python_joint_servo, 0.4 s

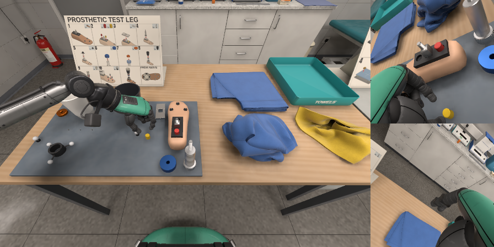R joints 132 19 -81 56 -97 95 -144, 602 -108 1296, 0 0 -100, 100 0 0, 96, tips 15 -9 124, 23 103 125, 6 103 126, -10 40 66, -22 39 60. L joints 61 61 -60 114 88 -59 -26, 454 136 869, 0 0 -100, -34 94 0, 14, tips 15 -26 125, 15 -67 126, 6 -44 74, -10 -40 66, -21 -39 60. Torso joints 223. Base. Head 0 42. Camera 147 0 1267, 64 0 -77, 0 -100 0
right.servo_j([2.310, 0.340, -1.409, 0.977, -1.694, 1.660, -2.514])
right.gripper.move(0.096)
right.move_thumb(0.015, -0.009, 0.124)
right.move_index(0.023, 0.103, 0.125)
right.move_middle(0.006, 0.103, 0.126)
right.move_ring(-0.010, 0.040, 0.066)
right.move_little(-0.022, 0.039, 0.060)
left.servo_j([1.068, 1.069, -1.047, 1.995, 1.542, -1.036, -0.452])
left.gripper.move(0.014)
left.move_thumb(0.015, -0.026, 0.125)
left.move_index(0.015, -0.067, 0.126)
left.move_middle(0.006, -0.044, 0.074)
left.move_ring(-0.010, -0.040, 0.066)
left.move_little(-0.021, -0.039, 0.060)
torso.move(0.223)
base.move(0.000, 0.000, 0.000)
head.move(0.000, 0.732)

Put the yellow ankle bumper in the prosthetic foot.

right.servo_j([2.310, 0.340, -1.409, 0.976, -1.694, 1.660, -2.515])
right.move_index(0.024, 0.102, 0.125)
right.move_little(-0.021, 0.039, 0.060)
left.servo_j([1.053, 1.061, -1.056, 1.984, 1.528, -1.022, -0.461])
left.move_middle(0.006, -0.044, 0.075)
left.move_ring(-0.010, -0.040, 0.065)
